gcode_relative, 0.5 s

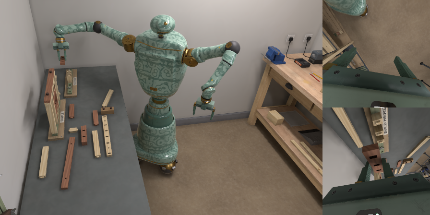R 282 -698 1060, 41 29 -86, -57 82 0, 31. L 310 422 927, 0 0 -100, 1 100 0, 110. Base. Camera 1749 591 2021, -76 -25 -60, -36 93 7

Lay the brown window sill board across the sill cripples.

T1 G91 G1 X-7.1 Y-4.1 Z-75.8 A0.0 B0.0 C0.0 S0.0
